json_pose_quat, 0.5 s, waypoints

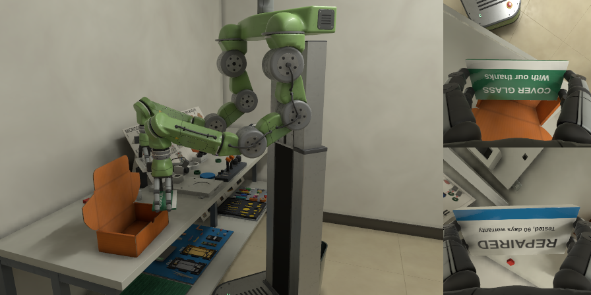R 448 -281 143, 0 0 -100, 0 100 0, 126, tips 18 -91 135, 18 91 135, -18 91 135, -18 -92 135. L 473 94 129, -1 0 -100, 30 95 0, 126, tips 19 83 141, 18 -85 140, -18 -84 140, -18 84 141. Base. Camera 722 1190 596, -38 -89 -25, -92 39 -2
{"right": {"position": [0.448, -0.281, 0.143], "rotation": [0.001, 0.000, 1.000, -0.002], "gripper": 0.126, "thumb": [0.018, -0.091, 0.135], "index": [0.018, 0.091, 0.135], "middle": [-0.018, 0.091, 0.135], "ring": [-0.018, -0.092, 0.135]}, "left": {"position": [0.473, 0.094, 0.129], "rotation": [0.005, -0.152, -0.988, -0.001], "gripper": 0.126, "thumb": [0.019, 0.083, 0.141], "index": [0.018, -0.085, 0.140], "middle": [-0.018, -0.084, 0.140], "ring": [-0.018, 0.084, 0.141]}, "base": [0.000, 0.000, 0.000]}

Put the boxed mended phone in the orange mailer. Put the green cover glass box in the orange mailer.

{"right": {"thumb": [0.018, -0.082, 0.140], "index": [0.018, 0.072, 0.144], "middle": [-0.018, 0.074, 0.144], "ring": [-0.018, -0.072, 0.145]}, "left": {"position": [0.569, 0.071, 0.112], "rotation": [-0.001, -0.323, -0.947, 0.000], "thumb": [0.019, 0.071, 0.146], "index": [0.018, -0.067, 0.147], "middle": [-0.018, -0.066, 0.148], "ring": [-0.018, 0.064, 0.148]}}
